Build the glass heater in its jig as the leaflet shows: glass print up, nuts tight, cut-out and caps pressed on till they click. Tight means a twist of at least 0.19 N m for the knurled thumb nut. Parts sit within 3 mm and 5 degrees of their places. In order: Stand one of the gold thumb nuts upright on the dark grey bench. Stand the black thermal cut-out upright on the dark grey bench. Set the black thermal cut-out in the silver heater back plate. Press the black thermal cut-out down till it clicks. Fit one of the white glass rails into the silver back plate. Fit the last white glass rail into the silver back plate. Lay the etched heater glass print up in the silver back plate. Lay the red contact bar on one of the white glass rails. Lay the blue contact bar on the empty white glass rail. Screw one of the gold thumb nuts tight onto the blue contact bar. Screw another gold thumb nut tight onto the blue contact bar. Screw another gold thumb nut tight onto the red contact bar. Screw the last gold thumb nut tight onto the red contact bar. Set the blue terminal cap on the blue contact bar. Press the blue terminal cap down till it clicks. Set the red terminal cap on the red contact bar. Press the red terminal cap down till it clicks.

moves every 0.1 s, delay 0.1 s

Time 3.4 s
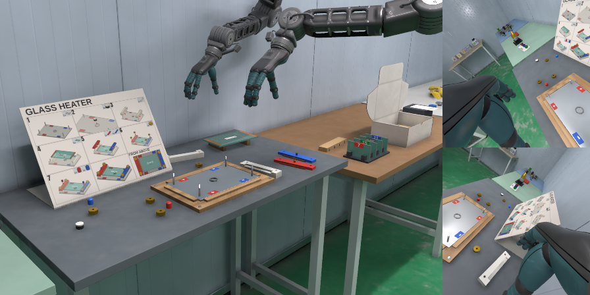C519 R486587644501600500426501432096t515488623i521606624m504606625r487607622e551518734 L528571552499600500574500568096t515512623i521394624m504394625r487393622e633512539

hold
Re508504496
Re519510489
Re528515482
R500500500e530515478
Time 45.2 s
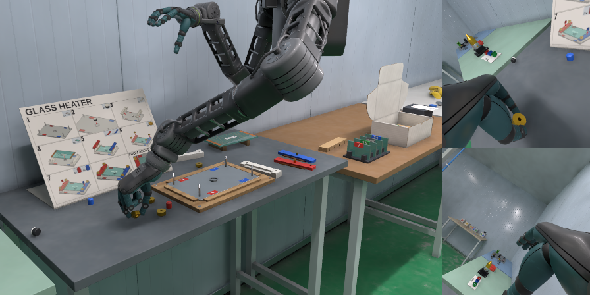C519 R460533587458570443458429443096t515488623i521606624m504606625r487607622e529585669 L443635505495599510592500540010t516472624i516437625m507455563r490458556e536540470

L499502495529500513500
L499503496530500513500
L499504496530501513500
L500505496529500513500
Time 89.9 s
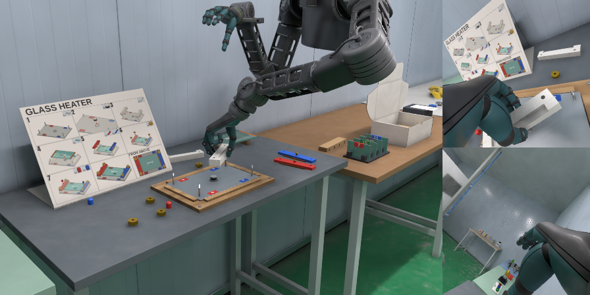C519 R499533602468571437468429437096t515488623i521606624m504606625r487607622e553585695 L497617568500600500598500481028t515476624i524432625m507432626r490457556e582538500

L458502467499448500500e472523522
L458504467499451500500e468521525
L463508470499459500500
L471512477499470500500
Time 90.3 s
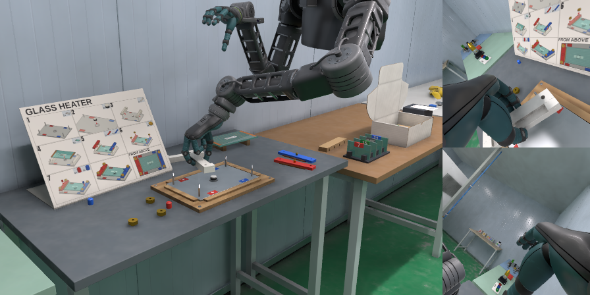C519 R498533602468571437468429437096t515488623i521606624m504606625r487607622e553585695 L479618553500600500584500554028t515476624i524432625m507432626r490457556e570548511

L483515486500483500500
L494515495500492500500
L500510499
hold
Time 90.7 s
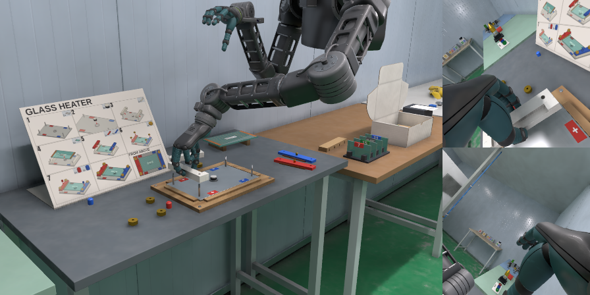C519 R499533602468571437468429437096t515488623i521606624m504606625r487607622e553585695 L474624550500600500574500567028t515476624i524432625m507432626r490457556e567552516

hold
Lt503478494m499512496
L500500500
L498502501500499499500
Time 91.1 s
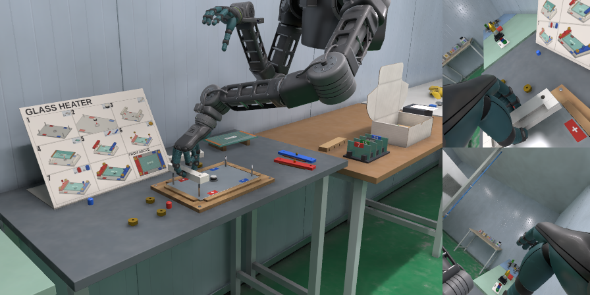C519 R499533602468571437468429437096t515488623i521606624m504606625r487607622e553585695 L474624550500600500574500567028t516476624i524432625m507433626r490457556e567552516

L497504501
L497506501
L499507500
L500507500
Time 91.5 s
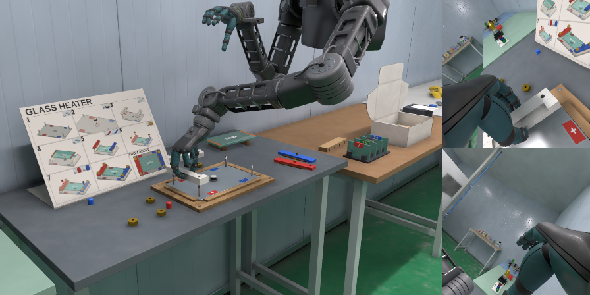C519 R498533602468571437468429437096t515488623i521606624m504606625r487607622e553585695 L473626550501600500574499568028t516476625i524432625m506433626r490457556e566553517

L500506500
hold
hold
hold
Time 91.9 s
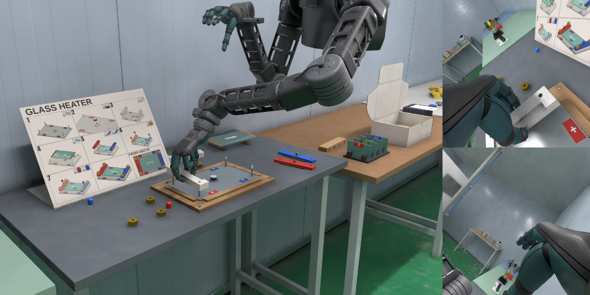C519 R499533602468570437468429437096t515488623i521606624m504606625r487607622e553585695 L473628550501600500574499568028t516476624i524432625m506433626r490457556e566554518

L500501501500502499500
L501502502500503498500
L500502502500503498500
L500501502499501498500
L499499501498500498500
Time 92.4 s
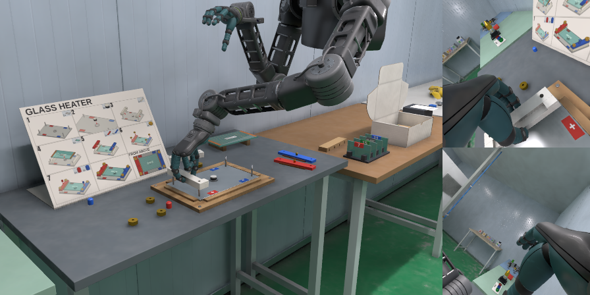C519 R499533602468570437468429437096t515488623i521606624m504606625r487607622e553585695 L474628550503600500576498565028t516476625i524432625m506433626r490457556e565554518

L500499501498500498500
L500500500498500498500
L499500500498500498500
L500500501497500498500t501478494m499512495
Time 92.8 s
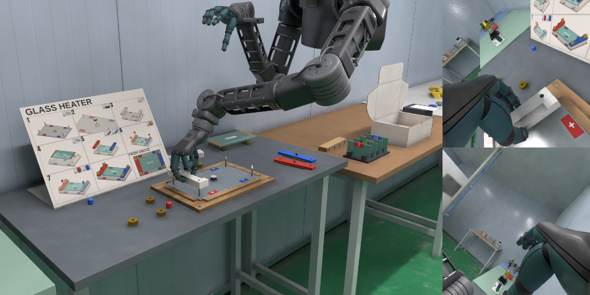C519 R498533602468571437468429437096t515488623i521606624m504606625r487607622e553585695 L474628551505600497576498565028t516476625i524432625m506433626r490457556e564554519

L500499501497500498500
L500499501498500498500
L500500500498500498500
L500500500
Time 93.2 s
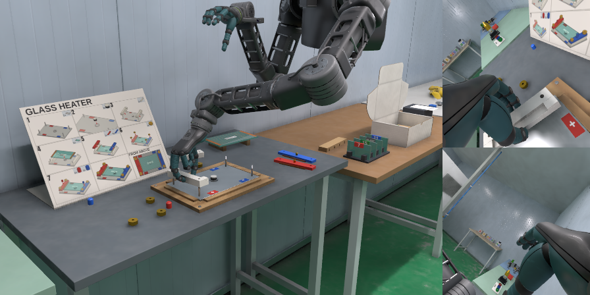C519 R498533602468570437468429437096t515488623i521606624m504606625r487607622e553585695 L474628551509599493576498565028t516476625i524432625m506433626r490457556e562554520

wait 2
L500499500
hold
L500499499501500501500t500478494i499509498
hold
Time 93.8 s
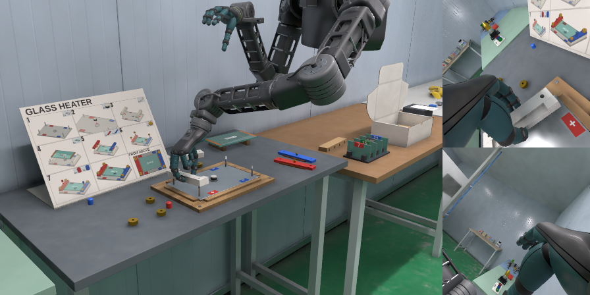C519 R499533602468571437468429437096t515488623i521606624m504606625r487607622e553585695 L474628551509599492576498565028t516476625i524432625m506433626r490457556e562554521

L501499499502500501500
L501499500502500502500
L501499499502500502500
L500500499502500502500e501497497
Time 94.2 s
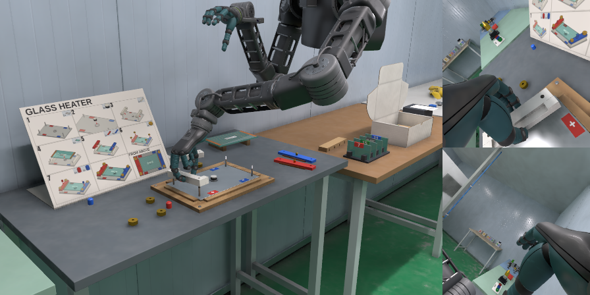C519 R499533602468570437468429437096t515488623i521606624m504606625r487607622e553585695 L474628551507600495576498565028t516476625i524432625m506433626r490457556e564554519

L500500500
L501499501502500502500
L501500500
L500500499502500501500
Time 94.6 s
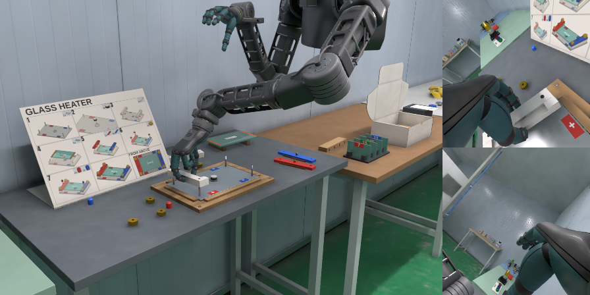C519 R498533602468570437468429437096t515488623i521606624m504606625r487607622e553585695 L474628551505600497576498565028t516476625i524432625m506433626r490457556e564553518

L500500500501500501500
hold
hold
hold
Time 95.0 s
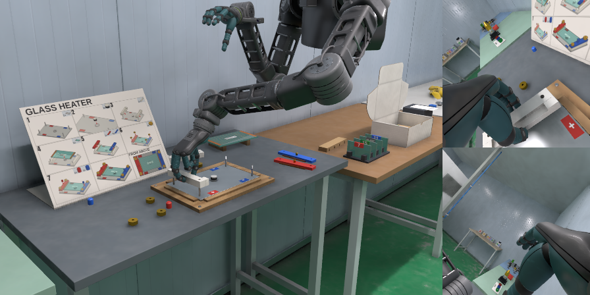C519 R499533602468571437468429437096t515488623i521606624m504606625r487607622e553585695 L474628550503600499576498565028t516476625i524432625m506433626r490457556e565553518

L499504500
L500510499
L500514499
L500515499
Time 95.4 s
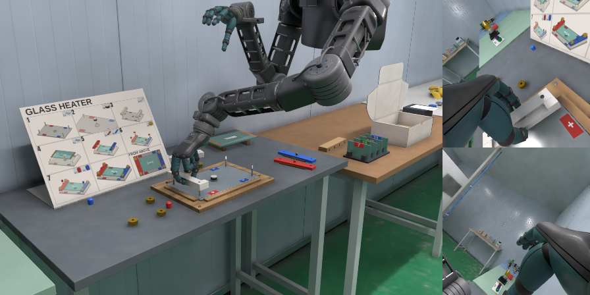C519 R498533602468571437468429437096t515488623i521606624m504606625r487607622e553585695 L474631550503600499576498565028t516476625i524432625m506433626r490457556e565554518

L500513500
L500511500t499478494
L500506500
L500502500
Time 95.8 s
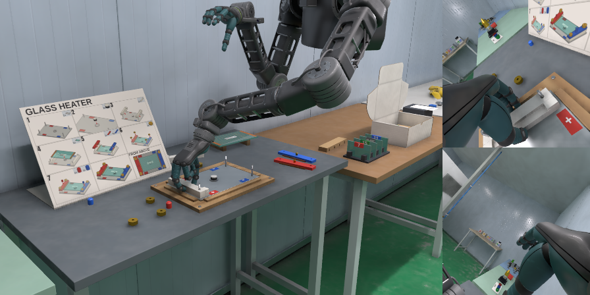C519 R499533602468571437468429437096t515488623i521606624m504606625r487607622e553585695 L474636550503600499576498565028t515476625i524432625m506433625r490457556e565556520

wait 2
Lt500489497i499504499m500506498
Lt500501500i500501500m500501500
Lt500502500i500498500m500498500
Lt500503500i500495500m500496500
Lt500507500i500489500m500489500r500501502
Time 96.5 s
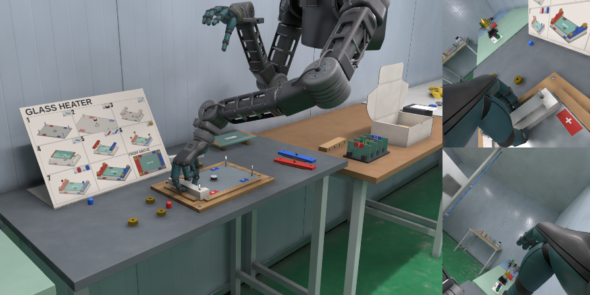C519 R498533602468570437468429437096t515488623i521606624m504606625r487607622e553585695 L474636550503600499576498565032t515479625i523432625m506432626r490457556e565556520

Li500488501r500502506
Lt500504500i500489501m501492500r500503507
Li501492501m501495500r500502506
L500502499t500499500i501493500m500499500r500500504
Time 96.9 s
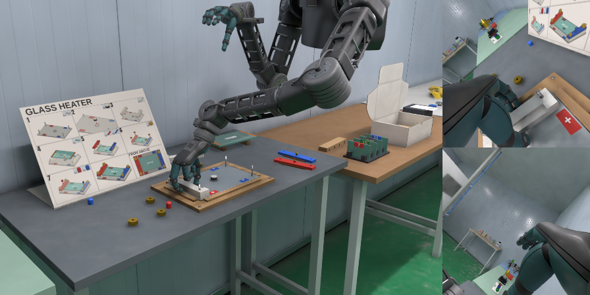C519 R499533602468571437468429437096t515488623i521606624m504606625r487607622e553585695 L474635550503600499576498565049t515485625i523421625m506420625r490460563e565556520

Lm500501500r500500503
L500497500m500502500
L500488500r500500501
L499476502500503500500i500502500
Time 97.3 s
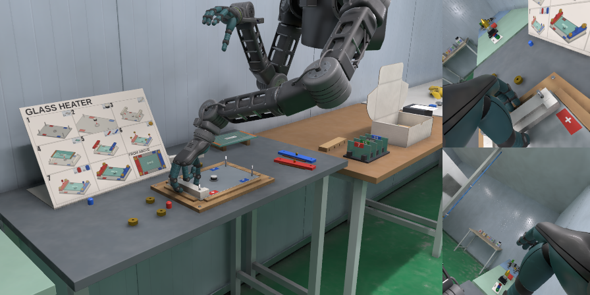C519 R499533602468571437468429437096t515488623i521606624m504606625r487607622e553585695 L474635550503600499576498565050t515484625i524416625m506421625r490460566e565556520

L499465507500508500500i500505500e500484486
L497463522501516500500i500506500
L494467541501526499500
L493478557501535499500
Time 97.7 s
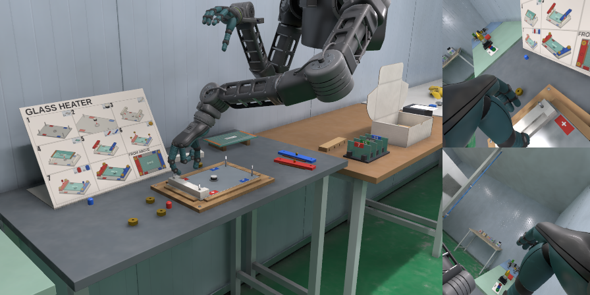C519 R499533602468570437468429437096t515488623i521606624m504606625r487607622e553585695 L473621556503600499585498552047t515484625i524421625m506422625r490460566e565551516

L492489565501541499500e484494507
L492497566502545500500e480494510
L491499566502547500500e477493513
L491500565502548500500e473491518
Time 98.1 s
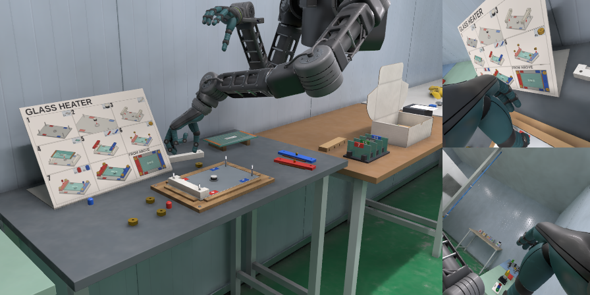C519 R498533602468571437468429437096t515488623i521606624m504606625r487607622e553585695 L470617582503600498600497496047t515484625i524422625m506422625r490460566e559548518

L491500565502548500500e468489524
L491502566502546500500e465489531
L491504566503543500500
L491509560503536501500
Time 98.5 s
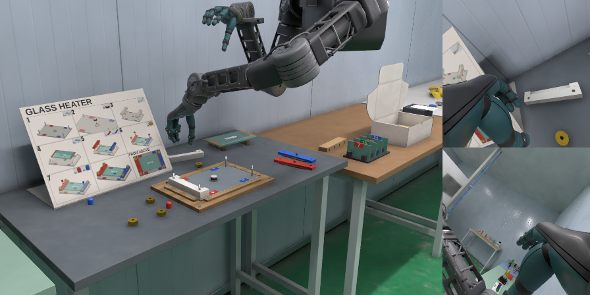C519 R499533602468571437468429437096t515488623i521606624m504606625r487607622e553585695 L467618612502600499571498430047t515484625i524422625m506422625r490460566e543544532

L493517549502528501500
L497522534501520500500
L499521518501512500500
L499514506500506501500
